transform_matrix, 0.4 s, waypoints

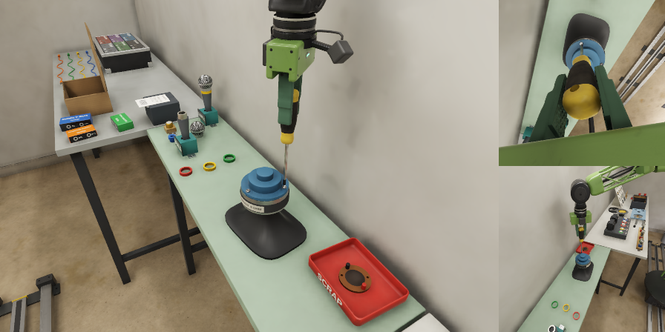R 993 -148 284, 0 1 -100, -100 2 0, 33. Base. Camera 504 -286 530, 75 33 -57, 39 -92 -2
matrix: -0.017 -1.000 0.001 0.993 -1.000 0.017 0.007 -0.148 -0.007 0.000 -1.000 0.284; gripper: 0.033
base: 0.000 0.000 0.000

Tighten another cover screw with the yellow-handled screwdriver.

matrix: 0.348 -0.937 -0.001 0.993 -0.937 -0.348 0.007 -0.149 -0.007 -0.001 -1.000 0.275; gripper: 0.000
